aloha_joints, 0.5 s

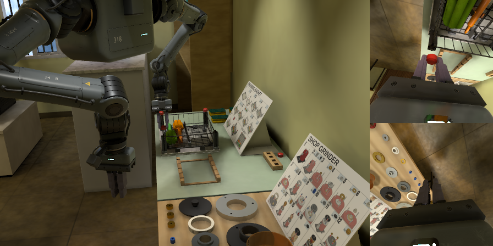R joints 39 72 -74 131 -73 -32 32, 250 -313 251, 0 0 -100, -94 -34 1, 12. L joints -26 81 -98 109 46 -1 19, -81 378 154, 24 -33 -91, 80 59 0, 25. Torso joints 616. Base. Camera 853 -933 742, -50 80 -34, 86 51 -4
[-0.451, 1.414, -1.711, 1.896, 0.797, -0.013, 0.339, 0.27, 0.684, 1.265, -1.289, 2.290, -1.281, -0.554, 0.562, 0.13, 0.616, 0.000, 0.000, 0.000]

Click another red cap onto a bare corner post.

[-0.446, 1.381, -1.702, 1.855, 0.786, -0.012, 0.347, 0.00, 0.684, 1.264, -1.289, 2.290, -1.281, -0.554, 0.562, 0.13, 0.616, 0.000, 0.000, 0.000]
